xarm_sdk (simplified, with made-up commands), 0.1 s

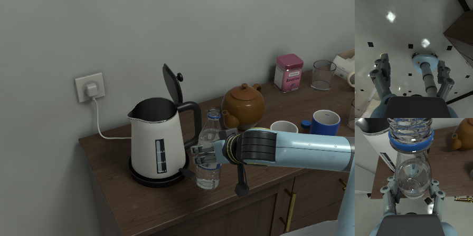R 421 -489 152, 65 -42 -63, -61 -78 -11, 60. L 613 241 253, 0 0 -100, 0 -100 0, 104. Camera 118 247 849, 37 -71 -59, -89 -45 -3
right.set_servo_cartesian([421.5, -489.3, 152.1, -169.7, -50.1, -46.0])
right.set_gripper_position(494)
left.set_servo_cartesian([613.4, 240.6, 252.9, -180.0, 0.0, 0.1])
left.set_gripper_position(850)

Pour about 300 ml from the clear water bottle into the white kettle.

right.set_servo_cartesian([463.9, -458.0, 164.6, -158.9, -44.0, -51.9])
right.set_gripper_position(482)
left.set_servo_cartesian([613.9, 240.9, 252.4, -180.0, 0.0, 0.0])
